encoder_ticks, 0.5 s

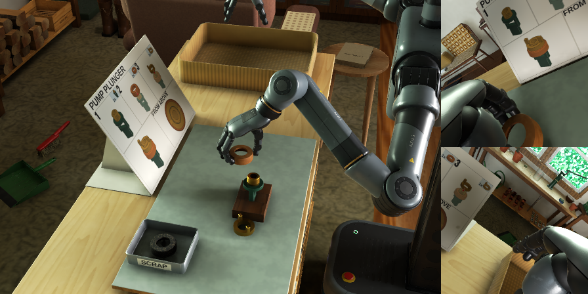R joints 89 51 -48 89 -112 96 -129, 582 -45 289, 0 0 -100, 100 0 0, 96, tips 17 -13 122, 29 106 123, 6 107 125, -18 107 121. L joints -4 59 21 133 47 -97 45, 464 430 141, 0 -1 -100, -91 -41 0, 54, tips 17 -12 123, 27 -82 125, 6 -82 124, -15 -75 121. Torso joints 553. Base. Camera 172 1510 966, 25 -77 -59, -95 -30 -1
3061,2629,1504,3062,770,3137,584,96,17,-13,122,29,106,123,6,107,125,-18,107,121,2002,2723,2287,3564,2579,940,2560,54,17,-12,123,27,-82,125,6,-82,124,-15,-75,121,553,0,0,2048

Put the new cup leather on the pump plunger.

3061,2629,1503,3062,769,3137,584,96,17,-13,122,29,106,124,6,107,125,-18,107,121,1886,2645,2411,3581,2583,961,2443,38,19,-30,121,26,-70,124,6,-75,123,-15,-75,121,553,0,0,2048
